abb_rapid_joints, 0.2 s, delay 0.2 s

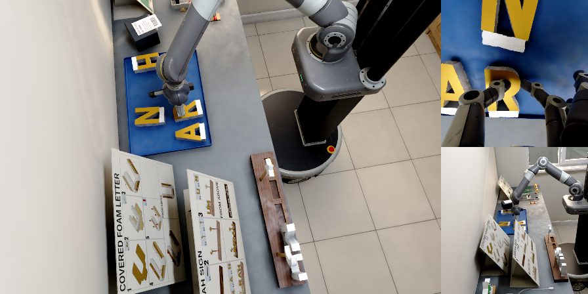R joints 24 51 42 98 147 -56 -38, 636 55 36, 4 -5 -100, 8 -100 5, 17, tips 0 -19 176, 30 114 165, 0 21 178, -30 119 162. Torso joints 746. Base. Camera 562 663 1125, -6 -35 -94, -99 15 0
MoveAbsJ [23.7,51.0,41.7,98.3,146.6,-56.4,-38.1], vmax, fine, tool0;
g_MoveTo 16.9;
Set_thumb [0.0,-19.0,176.0];
Set_index [30.3,114.5,164.8];
Set_middle [0.0,21.2,178.1];
Set_ring [-30.3,119.0,162.1];
Set_torso [746.4];
Set_base [0.0,0.0,0.0];

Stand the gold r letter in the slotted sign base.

MoveAbsJ [24.5,49.2,43.0,98.4,148.7,-58.4,-38.6], vmax, fine, tool0;
g_MoveTo 2.2;
Set_thumb [0.0,-16.5,175.7];
Set_index [30.3,113.1,166.4];
Set_middle [0.0,17.0,176.9];
Set_ring [-30.3,118.7,162.5];
Set_base [0.1,0.1,0.0];
